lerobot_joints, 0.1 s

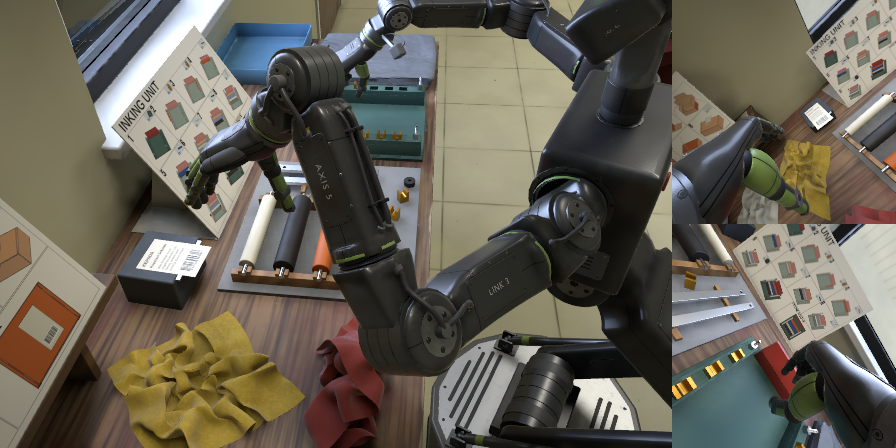R joints 97 39 -87 83 84 -60 0, 612 -154 115, 13 -13 -98, 73 68 1, 22, tips 15 21 124, 15 72 126, 7 43 74, -10 41 65, -22 39 59. L joints 126 75 -74 96 83 -108 31, 400 447 329, 1 0 -100, -97 -25 -1, 96, tips 15 12 123, 21 -106 124, 4 -106 125, -13 -107 122, -28 -104 102. Torso joints 280. Base. Camera -40 888 829, 41 -61 -67, -85 -52 -5
{"right_j1.pos": 96.9, "right_j2.pos": 38.6, "right_j3.pos": -87.4, "right_j4.pos": 82.8, "right_j5.pos": 83.7, "right_j6.pos": -60.2, "right_j7.pos": 0.3, "right_grip.pos": 23, "right_thumb_x.pos": 15.4, "right_thumb_y.pos": 20.7, "right_thumb_z.pos": 124.1, "right_index_x.pos": 14.8, "right_index_y.pos": 72.5, "right_index_z.pos": 125.5, "right_middle_x.pos": 6.7, "right_middle_y.pos": 43.4, "right_middle_z.pos": 73.8, "right_ring_x.pos": -10.1, "right_ring_y.pos": 41.0, "right_ring_z.pos": 65.0, "right_little_x.pos": -21.5, "right_little_y.pos": 39.2, "right_little_z.pos": 58.9, "left_j1.pos": 125.9, "left_j2.pos": 74.5, "left_j3.pos": -74.4, "left_j4.pos": 96.0, "left_j5.pos": 82.7, "left_j6.pos": -108.0, "left_j7.pos": 30.8, "left_grip.pos": 100, "left_thumb_x.pos": 15.0, "left_thumb_y.pos": 12.0, "left_thumb_z.pos": 123.1, "left_index_x.pos": 21.1, "left_index_y.pos": -105.6, "left_index_z.pos": 124.2, "left_middle_x.pos": 4.0, "left_middle_y.pos": -106.2, "left_middle_z.pos": 125.3, "left_ring_x.pos": -12.5, "left_ring_y.pos": -106.9, "left_ring_z.pos": 121.5, "left_little_x.pos": -28.1, "left_little_y.pos": -104.4, "left_little_z.pos": 102.2, "t1.pos": 280.0, "forward.pos": 0.0, "left.pos": 0.0, "turn_left.pos": 0.0}

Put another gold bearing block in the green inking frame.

{"right_j1.pos": 96.6, "right_j2.pos": 34.9, "right_j3.pos": -86.9, "right_j4.pos": 84.0, "right_j5.pos": 87.2, "right_j6.pos": -59.9, "right_j7.pos": -1.7, "right_grip.pos": 23, "right_thumb_x.pos": 15.5, "right_thumb_y.pos": 20.8, "right_thumb_z.pos": 124.1, "right_index_x.pos": 14.6, "right_index_y.pos": 72.3, "right_index_z.pos": 125.5, "right_middle_x.pos": 6.7, "right_middle_y.pos": 43.5, "right_middle_z.pos": 74.0, "right_ring_x.pos": -10.1, "right_ring_y.pos": 40.0, "right_ring_z.pos": 66.0, "right_little_x.pos": -21.5, "right_little_y.pos": 39.1, "right_little_z.pos": 59.9, "left_j1.pos": 125.8, "left_j2.pos": 74.7, "left_j3.pos": -74.5, "left_j4.pos": 96.3, "left_j5.pos": 82.8, "left_j6.pos": -107.8, "left_j7.pos": 30.9, "left_grip.pos": 100, "left_thumb_x.pos": 15.0, "left_thumb_y.pos": 12.0, "left_thumb_z.pos": 123.1, "left_index_x.pos": 21.1, "left_index_y.pos": -105.6, "left_index_z.pos": 124.2, "left_middle_x.pos": 4.0, "left_middle_y.pos": -106.2, "left_middle_z.pos": 125.3, "left_ring_x.pos": -12.5, "left_ring_y.pos": -106.9, "left_ring_z.pos": 121.5, "left_little_x.pos": -28.1, "left_little_y.pos": -104.4, "left_little_z.pos": 102.2, "t1.pos": 281.3, "forward.pos": 0.1, "left.pos": 0.0, "turn_left.pos": 0.0}
